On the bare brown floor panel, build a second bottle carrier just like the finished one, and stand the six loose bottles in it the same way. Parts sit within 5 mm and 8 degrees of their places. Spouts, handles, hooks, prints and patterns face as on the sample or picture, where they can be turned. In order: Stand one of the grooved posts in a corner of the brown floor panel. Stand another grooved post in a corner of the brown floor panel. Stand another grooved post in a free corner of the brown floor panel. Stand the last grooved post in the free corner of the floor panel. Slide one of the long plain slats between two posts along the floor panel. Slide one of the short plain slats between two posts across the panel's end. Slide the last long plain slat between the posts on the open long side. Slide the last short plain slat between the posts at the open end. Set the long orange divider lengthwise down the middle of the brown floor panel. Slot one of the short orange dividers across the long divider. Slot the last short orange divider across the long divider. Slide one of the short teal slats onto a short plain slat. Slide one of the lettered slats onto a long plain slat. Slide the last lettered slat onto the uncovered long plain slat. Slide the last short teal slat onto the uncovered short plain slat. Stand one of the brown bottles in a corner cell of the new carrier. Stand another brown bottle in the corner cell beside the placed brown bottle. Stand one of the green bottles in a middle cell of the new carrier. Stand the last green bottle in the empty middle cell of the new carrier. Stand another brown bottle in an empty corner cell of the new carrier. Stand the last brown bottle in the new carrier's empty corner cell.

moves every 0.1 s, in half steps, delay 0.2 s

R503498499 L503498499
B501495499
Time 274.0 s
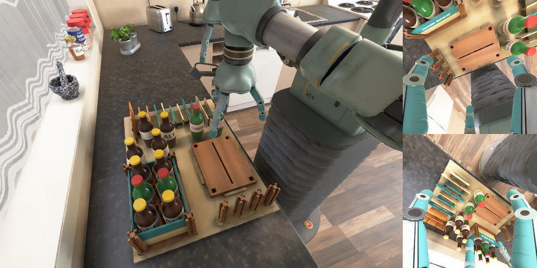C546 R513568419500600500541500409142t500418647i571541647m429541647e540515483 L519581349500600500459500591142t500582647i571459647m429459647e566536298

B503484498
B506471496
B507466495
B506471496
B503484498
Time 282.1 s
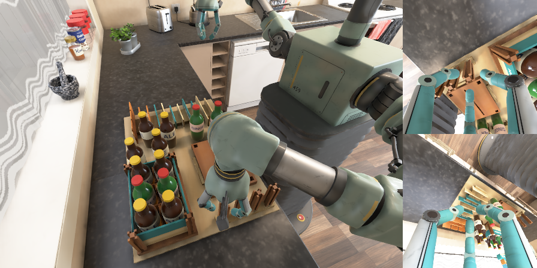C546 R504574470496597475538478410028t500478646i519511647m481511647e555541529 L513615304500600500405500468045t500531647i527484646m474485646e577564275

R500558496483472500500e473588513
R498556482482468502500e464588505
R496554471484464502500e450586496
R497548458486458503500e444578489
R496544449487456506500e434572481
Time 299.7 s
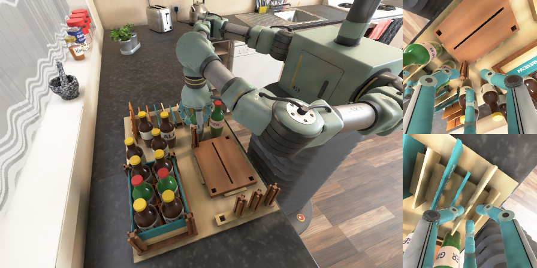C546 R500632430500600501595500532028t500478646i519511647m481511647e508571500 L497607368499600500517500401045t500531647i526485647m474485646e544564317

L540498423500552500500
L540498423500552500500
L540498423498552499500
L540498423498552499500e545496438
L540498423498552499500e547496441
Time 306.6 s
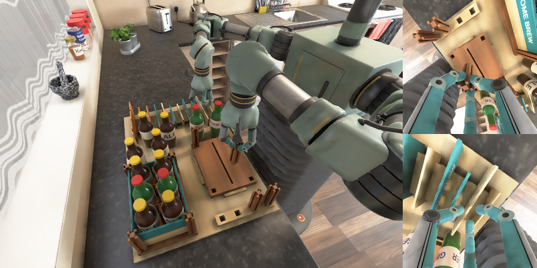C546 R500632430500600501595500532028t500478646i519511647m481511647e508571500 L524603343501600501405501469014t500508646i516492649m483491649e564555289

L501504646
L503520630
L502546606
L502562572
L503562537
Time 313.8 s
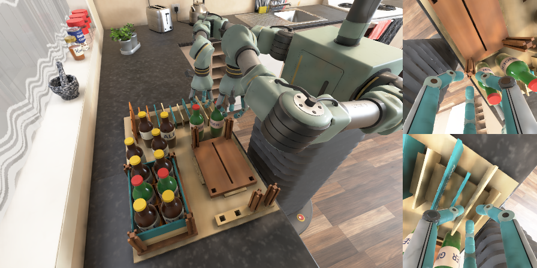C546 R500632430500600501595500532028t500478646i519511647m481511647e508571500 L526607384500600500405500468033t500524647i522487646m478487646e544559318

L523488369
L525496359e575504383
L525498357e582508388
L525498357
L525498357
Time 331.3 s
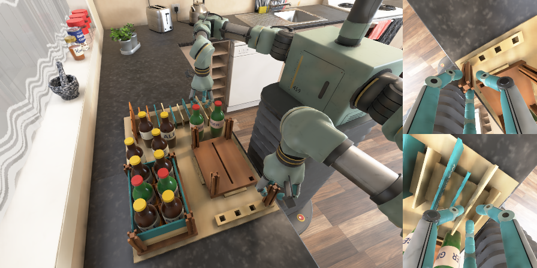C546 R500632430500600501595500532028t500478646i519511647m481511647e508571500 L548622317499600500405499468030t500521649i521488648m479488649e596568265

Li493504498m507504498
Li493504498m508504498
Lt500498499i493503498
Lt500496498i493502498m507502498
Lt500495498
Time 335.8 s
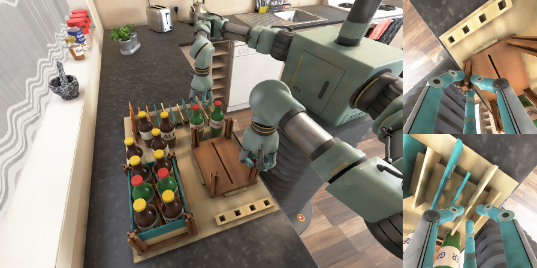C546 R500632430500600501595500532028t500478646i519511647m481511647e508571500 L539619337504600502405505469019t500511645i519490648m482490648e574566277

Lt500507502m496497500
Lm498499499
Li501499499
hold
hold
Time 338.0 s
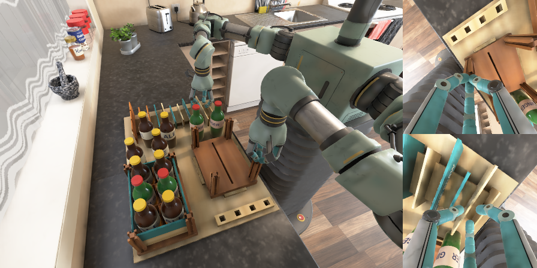C546 R500632430500600501595500532028t500478646i519511647m481511647e508571500 L542613338499600500405499469000t500506648i508496648m493496648e575563277

Lt500481489i479513485m522513484
Lt500485492i483510489m517510489
L503516497t500489495i489507494m511507494
L503504497t500492497i492505496m508505496
L503502497
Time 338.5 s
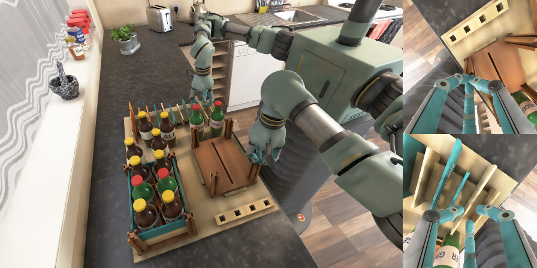C546 R500632431500600500595500532028t500478646i519511647m481511647e508571500 L542615338499600500405499468000t500505647i507496646m494496647e575564277

hold
L504502500
hold
L504502500m508506495
hold
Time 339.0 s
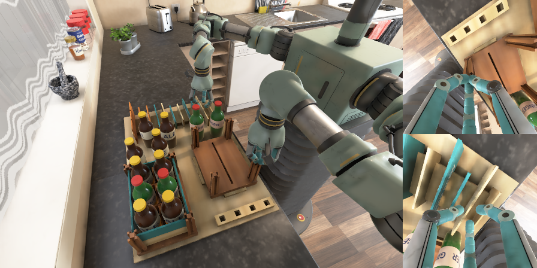C546 R500632430500600501595500532028t500478646i519511647m481511647e508571500 L541615338500600500405500468000t500505648i507495647m494495647e575564277

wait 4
R502512501t500505500i496498500m504498500 L503486499t500500499i498502499m502503499
R501526503 L505468498t500531507i524487507m476488507
R500536504t500505500i496498500m504498500 L507432494502496501500t500557505i553470503m451473505
R501536503t500505500i495498500m504498500 L511400489504490501500t500563500i560466498m444468500
R504526501t500505500i496498500m504498500 L520382476507478503500t500547493i542476493m456475493
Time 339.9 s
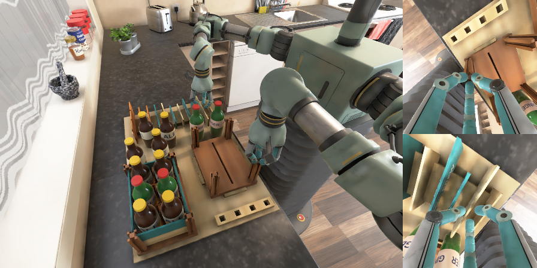C546 R500635431500600501595500532021t500482646i516509647m484509647e508572500 L542613338500600500405500469027t500522653i519489652m483490652e575563277

Rt500505500i496497500m504497500 L531384465510468502500t500527493
Rt500505500i495497500m505497500 L539412455514460503500
Rt500499500i500499500m505497500 L543442450516456504500t500505498
Rm505497499 L544472446518454505500
Ri501500499m506496499 L543488446516452504500t500499500
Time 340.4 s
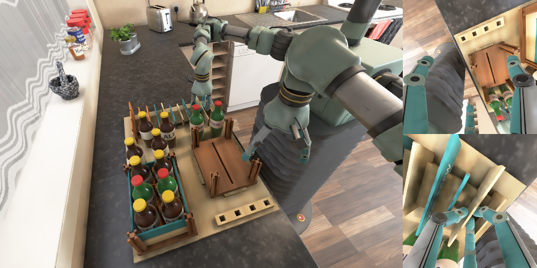C546 R500639431500600501595500532010t500488647i511507647m489507647e508575500 L546592332497600506412501452142t500583647i570460647m430460647e584552274

Rt500501499m505496499 L543496446516452504500
Rt500512494i486492492m512492492 L544498448515452506500
Rt500522487i474485481m524485479 L544500448517452507500
Rt500529481i468482472m531481468 L544500448517452507500
Rm529481470 L544500448518452505500
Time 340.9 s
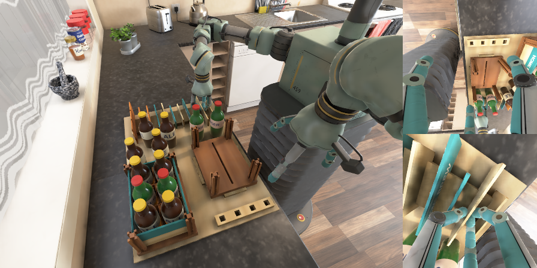C546 R500639431500600501595500532003t500487646i508505645m496504646e508575500 L554590322490598516433505426142t500582647i571459647m429460647e601558265

L544498448516452504500
Ri472483474 L543498450516454504500
R502498501498498499500 L540498453513458505500
L533502464511466504500
L523504475507476503500
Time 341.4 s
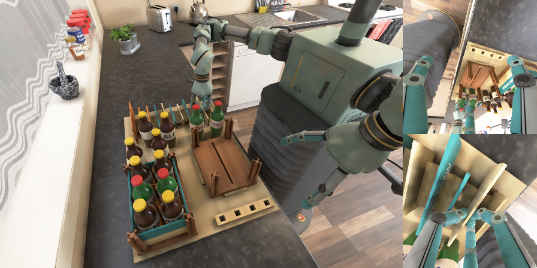C546 R500639431500600501595500532000t500489646i506504644m496504645e508575500 L562590311480595522461513409142t500582647i571459647m429460647e621565260

R501498503500500500500 L513502488
L506500496
hold
hold
R502496501
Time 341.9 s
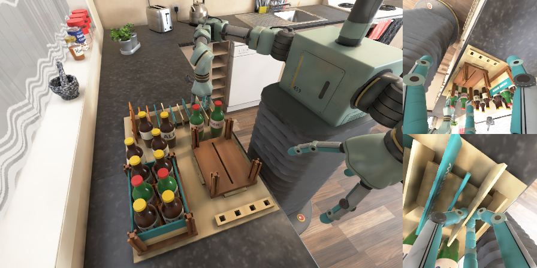C546 R500639431500600500595500532000t500489646i506505644m496504645e508575500 L566591307475594523473516405142t500582647i571459647m429460647e632568260

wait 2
R502484501 L502498501
R502468501
R502438501
R503414499
R503388493
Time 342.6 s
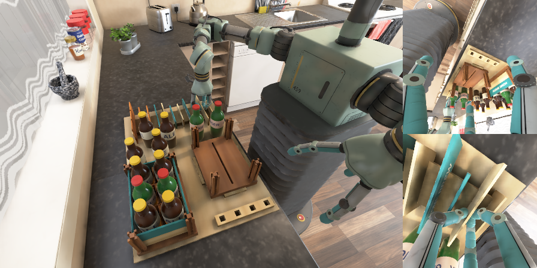C546 R500638431500600500595500532000t500489646i506505644m496504645e508574500 L566591307476594523473516405142t500582647i571459647m429460647e632568260

R503372482
R504366461
R505372438502500501500
R505384414
R505396399
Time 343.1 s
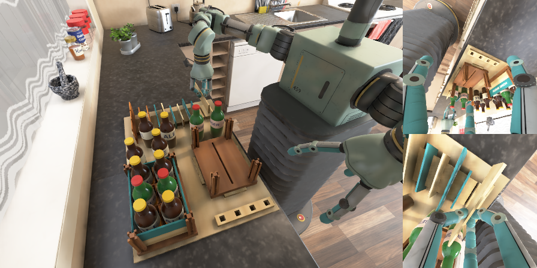C546 R500617428500600500595500532000t500489646i506505644m496504645e507564498 L566591307476594523473516405142t500582647i571459647m429460647e632568260

R506416384502500501500
R508436374502500501500
R508462364504500501500
R507480359
R507492355502500501500
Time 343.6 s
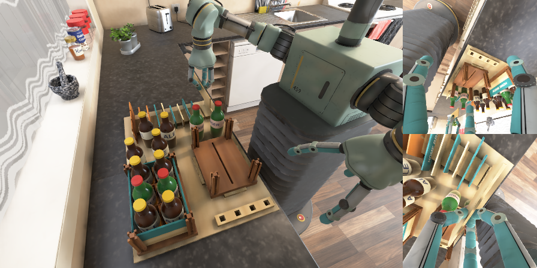C546 R500598410499600501595500532000t500489646i506505644m496504645e501550476 L566591307476594523473516405142t500582647i571459647m429460647e632568260

R506498357502500501500
R506498357
R506500357501500503500
R507502361501500503500
R506508367
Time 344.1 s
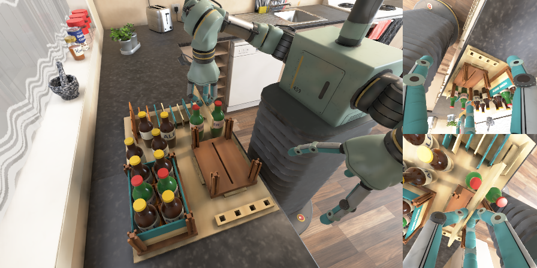C546 R502595378499600504595499532000t500489646i506504644m496504645e498546446 L566591307476594523473516405142t500582647i571459647m429460647e632568260

R505530393
R504550422
R501558458499500502500
R500550483
R501530498
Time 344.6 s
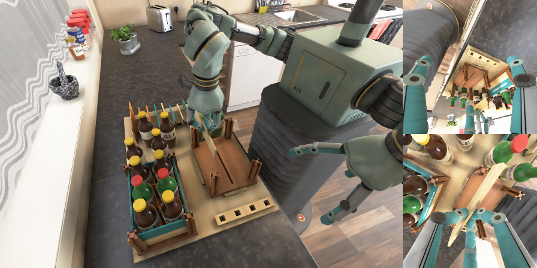C546 R503599353498600506595500532000t500489646i506504644m496504645e503547420 L566591306476594523473516405142t500582647i571459647m429460647e632568260

R503514503
hold
hold
hold
hold
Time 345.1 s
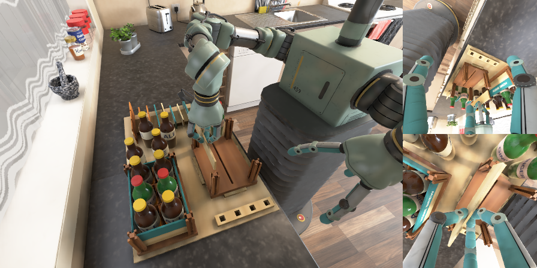C546 R502605350498600505595500532000t500489646i506504644m496504645e503551418 L566591307476594523473516405142t500582647i571459647m429460647e632568260

hold
hold
R500496506
hold
hold
hold
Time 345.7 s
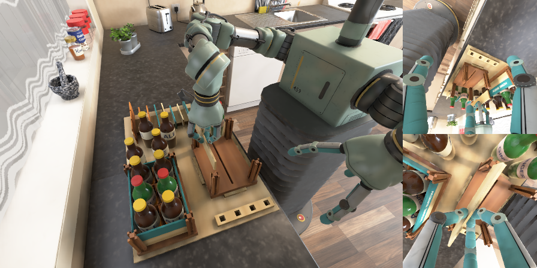C546 R502605350498600505595500532000t500489646i506504644m496504645e503551418 L566591307476594523473516405142t500582647i571459647m429460647e632568260

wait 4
R500510504500502500500
R500520504
R501526503
R502522501
R504518501
R503518503
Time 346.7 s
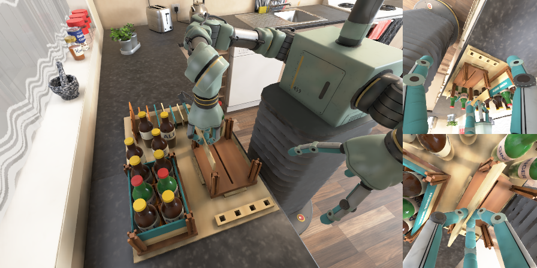C546 R502608351498600505595500531000t500489646i506504644m496504645e502553418 L566591307476594523473516405142t500582647i571459647m429460647e632568260

R502522505496502500500
R500526506492502499500
R500540506490500498500
R500556506493500497500
R500574504
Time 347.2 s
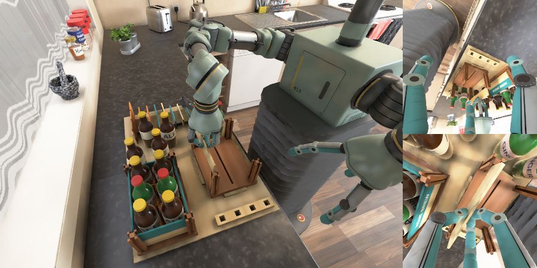C546 R502612351498600504595501531000t500489645i506505644m496504645e501556419 L566591307476594523473516405142t500582647i571459647m429460647e632568260

R501586503
R501588503
R501582503
R501566503
R501548503
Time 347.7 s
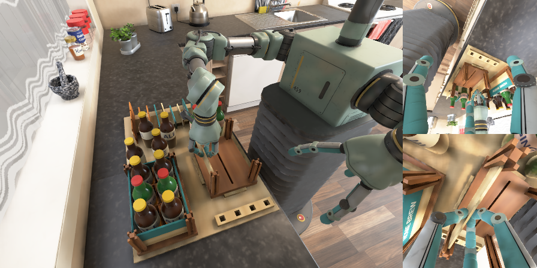C546 R502626351499600500595501531000t500489645i506505644m496504645e498566421 L566591307476594523473516405142t500582647i571459647m429460647e632568260

hold
R501514503
hold
hold
hold
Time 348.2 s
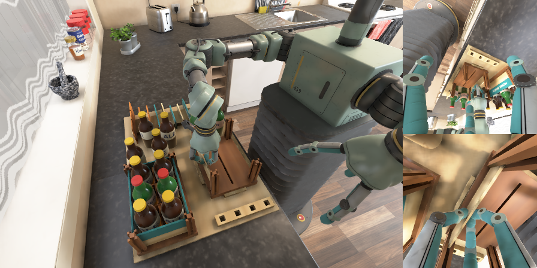C546 R502634351499600500595501531000t500489645i506505644m496504645e498572421 L566591307476594523473516405142t500582647i571459647m429460647e632568260

Rt500521488i478486482m523485480
Rt500507496i492495495m509494494
Rt500499500i501500500m499500500
Rt500498500i502501500m499501500
Rt500497500i502501500m498501500
Rt500497500i503501500m497501500
Rt500491500i508504501m487505500
Rt500494501i510504502m485506500
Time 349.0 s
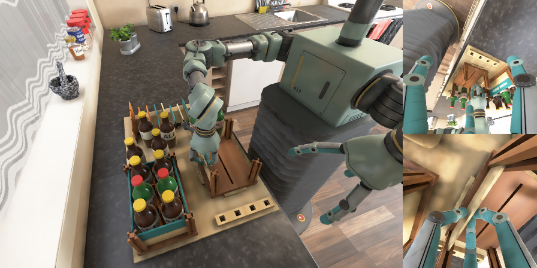C546 R502635351499600501595501531006t500486646i509506644m494506646e498573421 L566591307476594523473516405142t500582647i571459647m429460647e632568260

Ri507503502m490504501
Ri504502501
Rm500500501
Rt500499500
R501496503
R501486503
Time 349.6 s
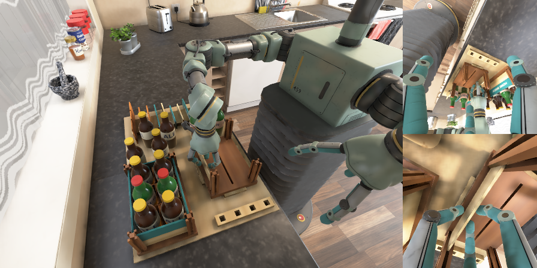C546 R502635351499600501595501531027t500478647i519511646m481512647e498573421 L566591307476594523473516405142t500582647i571459647m429460647e632568260

R501472503
R502448505
R503424510498500499500
R504398527
R505382549
R508380574498500499500
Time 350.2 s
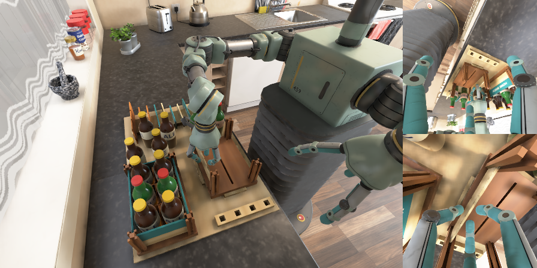C546 R502629351499600500595501531028t500478647i519511646m481511647e498568422 L566591307476594523473516405142t500582647i571459647m429460647e632568260

R508390595e492440587
R512408614498498499500
R510428628496498499500
R513456638
R513476644497500497500
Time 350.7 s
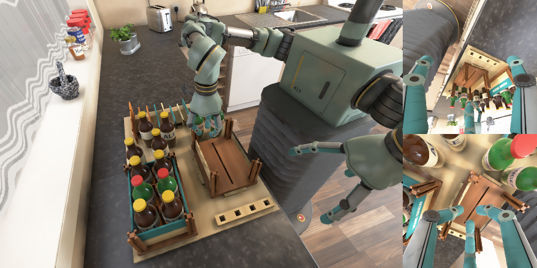C546 R503607365499600499595501531028t500478647i519511646m481511647e497555436 L566591307476594523473516405142t500582647i571459647m429460647e632567260

R513492649
R513496649499500497500
R511506648498500499500
R512516646
R512538640497500497500
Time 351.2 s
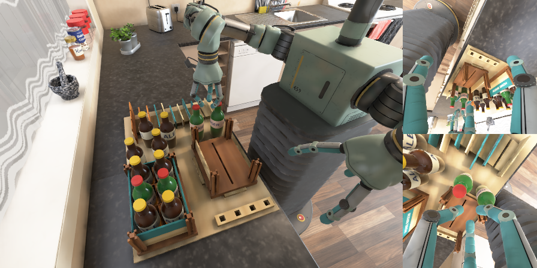C546 R505601393500600496595501531028t500478647i519511646m481511647e497554465 L566591307476594523473516405142t500582647i571459647m429460647e633567260

R512560629
R510582618
R508596606498498499500
R509608587
R508610568
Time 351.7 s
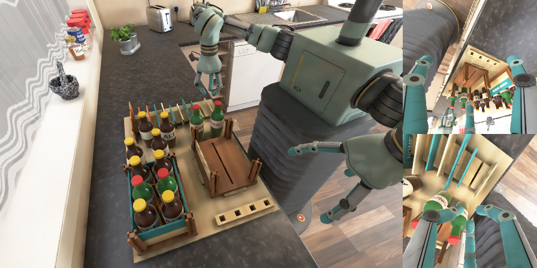C546 R507608418502600494595500531028t500478647i519511646m481511647e505562494 L566591307476594523473516405142t500582647i571459647m429460647e633568260

R507594543500500500500
R504568523
R501538509
hold
hold
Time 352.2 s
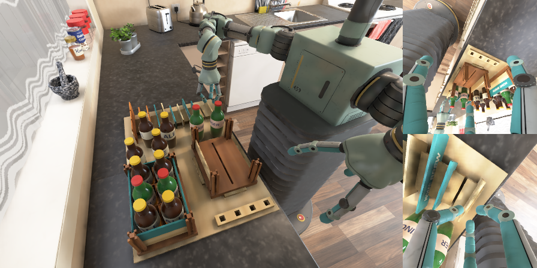C546 R508629434502600493595500532028t500478647i519511646m481511647e513573508 L566591307476594523473516405142t500582647i571459647m429460647e632567260

hold
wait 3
R503496497
hold
hold
hold
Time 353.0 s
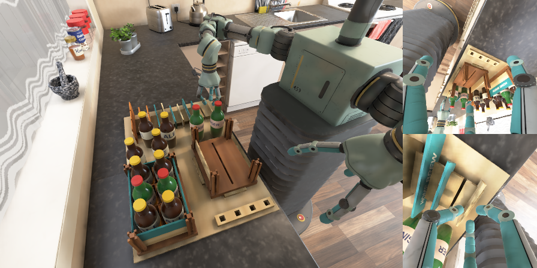C546 R508632434502600494595500532028t500478647i519511646m481511647e513574508 L566591307476594523473516405142t500582647i571459647m429460647e632567260

R502498501
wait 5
R502512501t500505500i496498500m505497500
R502526501
R502538501t500505500i496498500m505497500
R502538501t500505500i496498500m505497499
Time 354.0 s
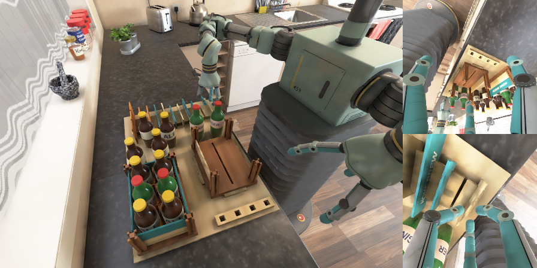C546 R508633434502600494595500532023t500480647i517510646m483510647e513575507 L566591307476594523473516405142t500582647i571459647m429460647e632567260

R501528503t500505500i496498500m505497500
R502514501t500505500i496497500m505497500
Rt500505500i496497500m504497500
Rt500500499i496497500m505496500
R502498501t500499499i500499500m505496499
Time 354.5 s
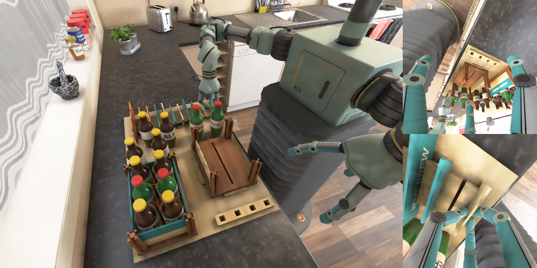C546 R508639434502600494595500532010t500487647i512507647m490507647e513578507 L566591307476594523473516405142t500582647i571459647m429460647e632567260

Rt500503499i499499499m502498498
Rt500515493i486492491m513491490
Rt500525486i474485480m524485479
Rt500530479i469481471m531480470
Rt500529480i472481473m530480471
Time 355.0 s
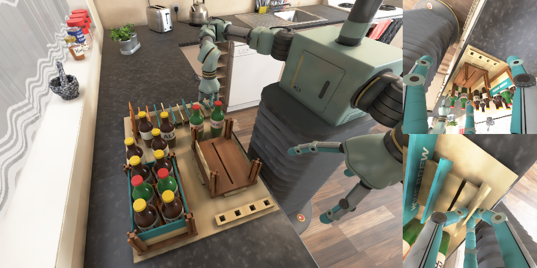C546 R508639434502600494595500532002t500488646i507505645m495505646e513578507 L566591307476594523473516405142t500582647i571459647m429460647e632567260

Ri471482473m529480472
Rt500528481m530480470
R502492501
R502482501
R502464501
R502444501500502500500
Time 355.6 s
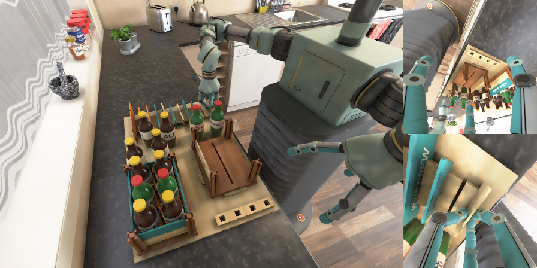C546 R508639433502600494595500532001t500489646i505505644m495505645e513578507 L566591307476594523473516405142t500582647i571459647m429460647e632567260

R502424494500506500500
R503410486501514498500
R503400471501524498500
R503398458503534499500
R501396449503542499500e463444434
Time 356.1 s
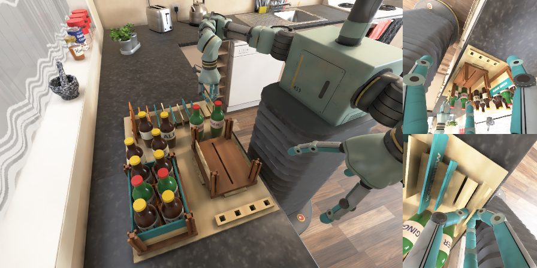C546 R508627432502600494596500528001t500490646i505505644m495505645e512573507 L566591307476594523473516405142t500582647i571459647m429460647e632567260

R503396443503546499500e464440428
R503396441503550499500e467438429
R503398441503550499500
R503404441503550499500
R503416443503550499500
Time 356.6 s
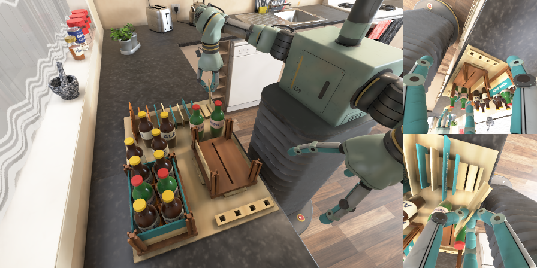C546 R508606422501600495600499498001t500490646i505505644m495505645e506562495 L566591307476594523473516405142t500582647i571459647m429460647e632568260

R503436443503550499500
R503460443503550499500
R503480443503548499500
R503492443503548499500
R503496443501550498500
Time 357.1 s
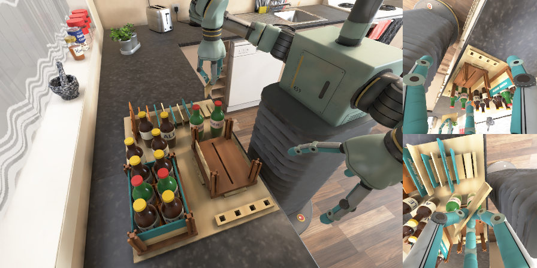C546 R508592410500600497593499463001t500490646i505505644m495505645e501552480 L566591307476594523473516405142t500582647i571459647m429460647e632568260

R503498443501550498500
R503498443501550498500
R503498443503548499500
R503498443503548499500
R503498443503550499500
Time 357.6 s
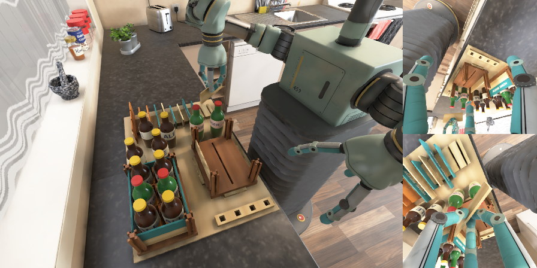C546 R509592398501600498575498434001t500490646i505505644m495505645e498552467 L566591307476594523473516405142t500582647i571459647m429460647e632568260

R501504442503550499500
R503512443503550499500
R501534447502546501500
R503560454500542500500
R500572466500532500500
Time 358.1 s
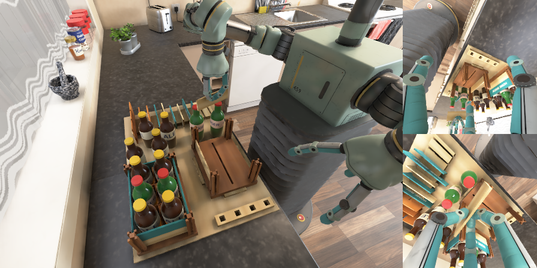C546 R509593385501600500548500412001t500490646i505505644m495505645e496552453 L566591307476594523473516405142t500582647i571459647m429460647e632568260

R502564479500522500500
R501544492
hold
hold
hold
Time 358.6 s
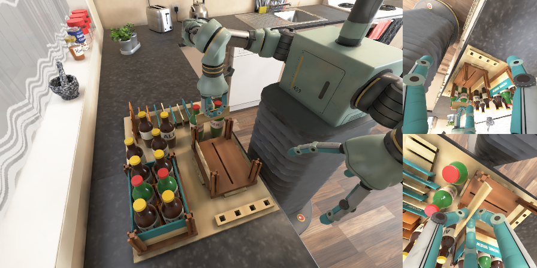C546 R509605379501600501530500405001t500490646i505505644m495505645e494561446 L566591307476594523473516405142t500582647i571459647m429460647e632568260

hold
hold
hold
hold
R500498504
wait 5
